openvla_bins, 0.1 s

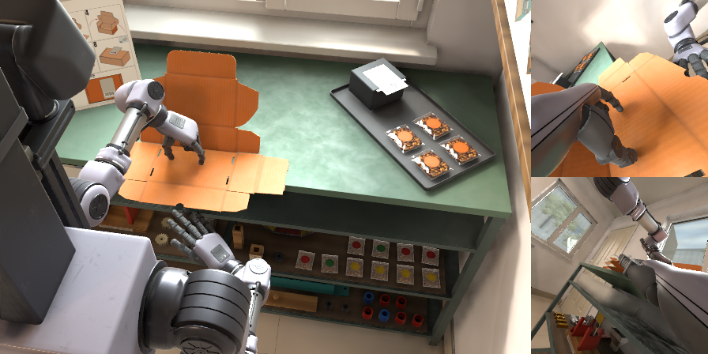R -205 186 1400, -65 -2 76, -38 -86 -35, 30, tips 56 104 75, 30 144 97, 5 154 102, -20 144 98, -44 120 88. L -209 -52 1434, 4 61 79, -99 -8 11, 46, tips 15 -4 124, 24 -86 125, 5 -43 74, -11 -40 66, -27 -38 59. Base. Camera 1866, -2 -65 -76

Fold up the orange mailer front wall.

128 122 124 128 128 128 80 128 128 128 128 128 128 128 128 128 128 128 128 128 128 128 128 128 128 128 128 128 120 128 128 128 128 128 128 128 128 128 128 128 128 128 128 128 128 128 128
